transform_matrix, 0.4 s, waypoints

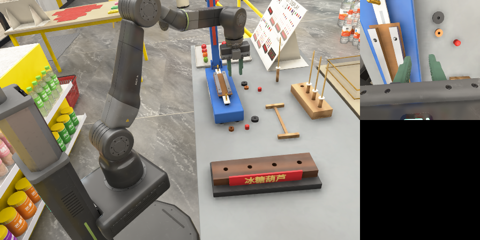R 621 -111 107, 0 0 -100, 72 -69 0, 33. Base. Camera -206 -726 664, 50 63 -60, 70 -70 -15
matrix: 0.694 0.720 -0.001 0.621 0.720 -0.694 0.002 -0.111 0.001 -0.002 -1.000 0.107; gripper: 0.033
base: 0.000 0.000 0.000

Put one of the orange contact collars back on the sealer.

matrix: 0.694 0.720 0.004 0.678 0.720 -0.694 0.001 -0.126 0.004 0.002 -1.000 0.045
